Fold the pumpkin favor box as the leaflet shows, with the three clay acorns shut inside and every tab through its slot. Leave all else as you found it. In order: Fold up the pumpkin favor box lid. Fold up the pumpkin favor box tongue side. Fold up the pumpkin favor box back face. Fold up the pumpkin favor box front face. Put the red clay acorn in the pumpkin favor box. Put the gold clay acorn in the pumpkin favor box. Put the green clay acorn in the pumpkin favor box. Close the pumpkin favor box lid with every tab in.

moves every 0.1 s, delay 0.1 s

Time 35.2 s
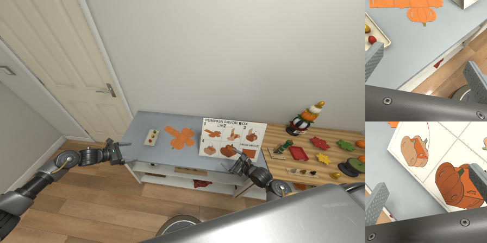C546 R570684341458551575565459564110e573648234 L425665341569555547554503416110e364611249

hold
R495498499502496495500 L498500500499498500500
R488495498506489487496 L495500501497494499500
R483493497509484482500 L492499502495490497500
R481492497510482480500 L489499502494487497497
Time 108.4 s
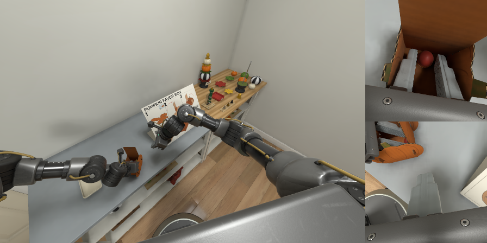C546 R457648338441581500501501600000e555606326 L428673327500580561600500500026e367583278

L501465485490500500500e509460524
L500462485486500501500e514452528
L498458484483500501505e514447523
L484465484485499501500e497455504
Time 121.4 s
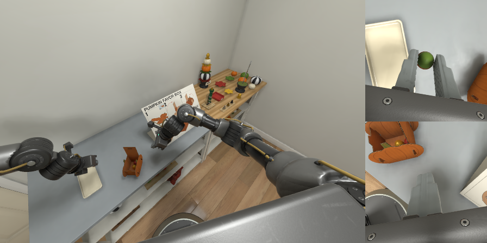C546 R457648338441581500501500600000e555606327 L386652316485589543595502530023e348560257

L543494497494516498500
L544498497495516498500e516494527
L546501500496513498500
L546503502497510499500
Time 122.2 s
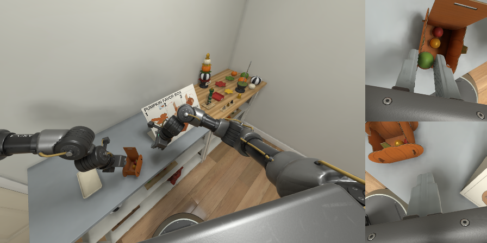C546 R457648338441581500501501600000e555606326 L424652317501593536600500499023e368560285

L514502501
L504501500
hold
hold
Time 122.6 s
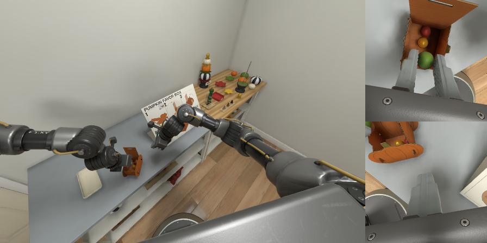C546 R457648338441581500501500600000e555606326 L428652317501593536600500499023e372561289

L500513500498500500500
L501526500497500500500e503516501
L500534499493500500500
L500536499490500500500
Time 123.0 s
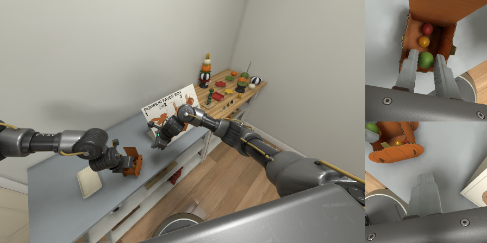C546 R457648338441581500501500600000e555606327 L428661317500595530600500499023e373566289

L500533499492500500500
L500528499495500500500
L500522499
L500516500499500500510
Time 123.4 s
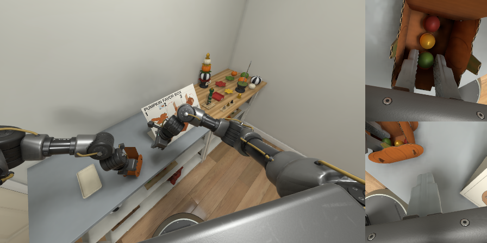C546 R457648338441581500501500600000e555606327 L428673317500598522600500499023e375573290

L500509500500500500503
hold
hold
hold
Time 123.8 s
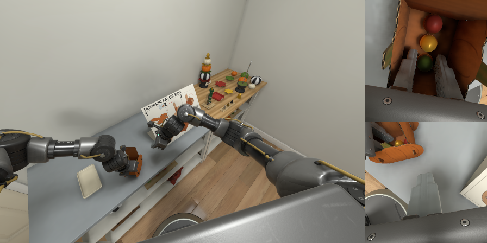C546 R457648338441581500501500600000e555606327 L428676317500598522600500500026e376576289

hold
hold
L500487500
L500474499
L501463500499500500500
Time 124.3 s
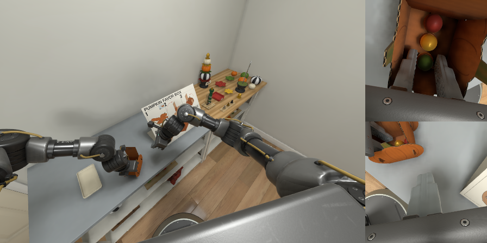C546 R457648338441581500501501600000e555606326 L428673317501598522600500500026e375572289

L501459497497500500500e499467505
L500469484496500500500e498473502
R498501500 L499485471
R487503500 L499504472501500500500
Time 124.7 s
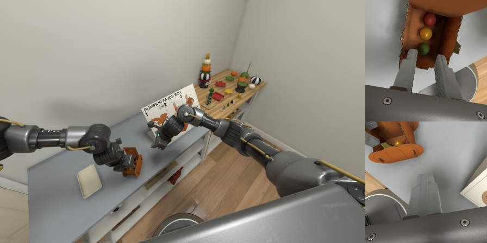C546 R457648338441581500501501600000e555606326 L428659312501598518600499499026e373563290

R473506501 L499516481507500500500
R461509502 L500522492511500500500
R454511503 L500523499513500500500
R455509501 L500522503513500500500
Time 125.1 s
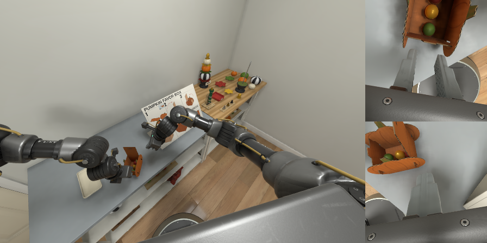C546 R444651338441581500500501600000e541605325 L428665306501596529600500499026e371573286

R460507498501500500500 L500520503513500500500
R467504496 L501518503511500500500
R475503496 L501516504510500500500
R486502498 L502514505509500499500e487521475
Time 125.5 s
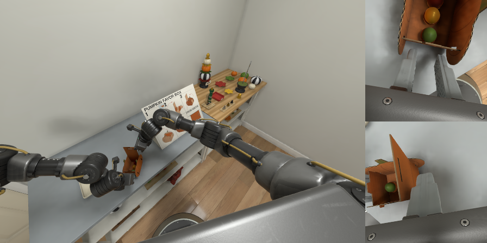C546 R428654338442581500500500600000e527602323 L428674307500589545600500499026e367585277

L500512504508500500500e488518476
L499507503
L499502501502500500500
L501499501
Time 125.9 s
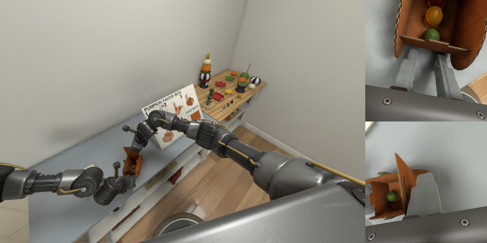C546 R426655337442581500500500600000e526601322 L428679308500585552600500500026e364590271

hold
hold
hold
R501499492
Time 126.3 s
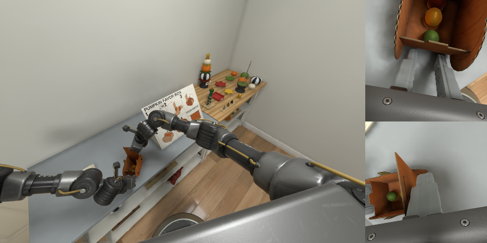C546 R426655337441581500500500600000e526601322 L428678308500585553600500500026e364590271

R501498485500500501500
R501500481
R500502481
R500506482e501512492
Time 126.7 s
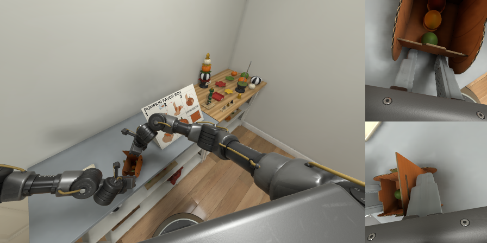C546 R426655330441581500500500600000e528605321 L428678308500585553600500500026e364590271

R500509484
R500511487
R500512490
R501512492
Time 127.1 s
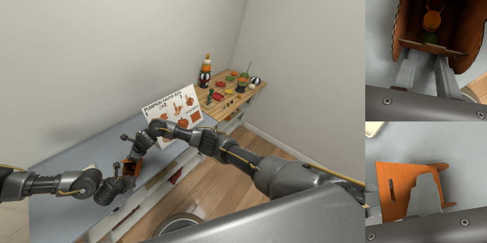C546 R425657326440580501501499600000e528609318 L428679308500585553600500500026e364590271

hold
hold
R501504501
R501498506
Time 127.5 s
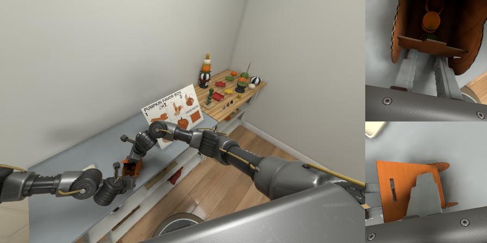C546 R425657326440580501501499600000e529609318 L428679308500585553600500500026e364590271

R500495511
R500492516
R500492517
R500495515
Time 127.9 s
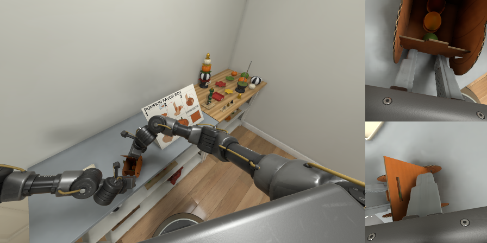C546 R426655331441581500500500600000e528605320 L428678308500585553600500500026e364590271

R500497509
hold
hold
hold
R501502492
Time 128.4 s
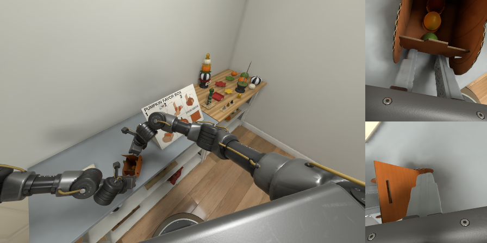C546 R426654334441581500500500600000e527603321 L428678308500585553600500500026e364590271

R501504485
R500507482
R500509483
R500511486
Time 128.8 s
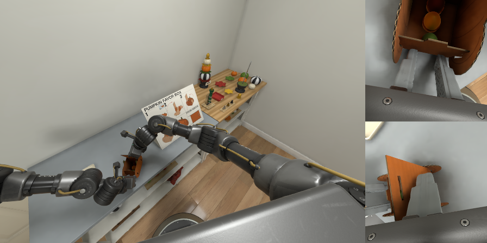C546 R426656328441581500500500600000e528607319 L428678308500585553600500500026e364590271

R500512490
R501512493
R501511494
hold
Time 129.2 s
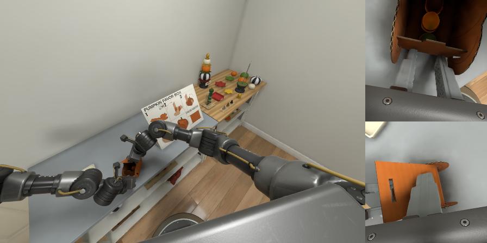C546 R425658325440580501501499600000e528609318 L428679308500585553600500500026e363590271

hold
R500504500
R500498505
R500494511
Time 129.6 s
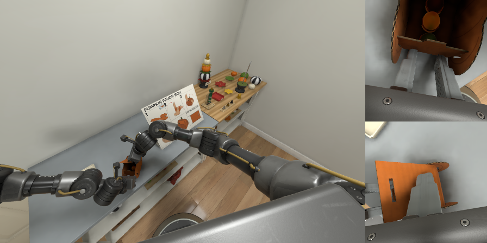C546 R425657326440580501501499600000e528608319 L428679308500585553600500500026e364590271

R500491516499499499500e495490505
R500492517
R500495515
R500498509
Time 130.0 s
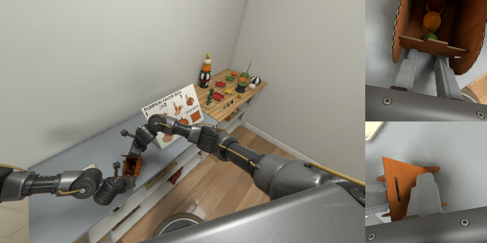C546 R426654332441581499500501600000e527604321 L428678308500585553600500500026e364590271

R500499503
hold
hold
R500501492
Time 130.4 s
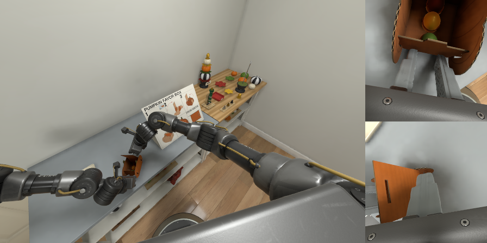C546 R426654333441581499500501600000e527603321 L428678308500585553600500500026e364590271

R500503485500501500500
R500507481
R501510483
R501512486
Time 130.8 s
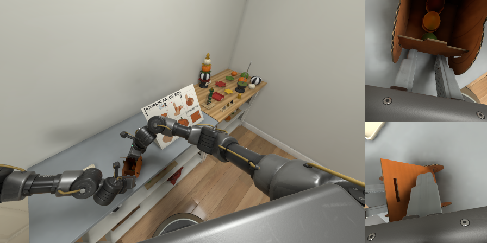C546 R426657327441581500501501600000e528607319 L428678308500585553600500500026e364590271

R500513490
R500508495
R500503498
hold
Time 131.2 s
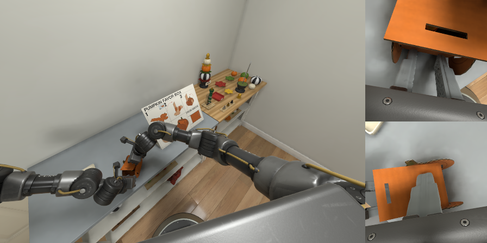C546 R426660324441581500501500600000e528610317 L428678308500585553600500500026e364590271

hold
hold
R500501499
R500503499
R500505499
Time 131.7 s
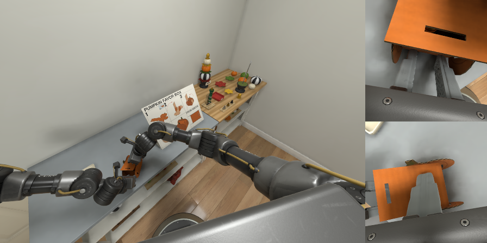C546 R426660324441581500501501600000e528610317 L428678308500585553600500500026e364590271

R500506499
R501505500
R501503502
R500501505
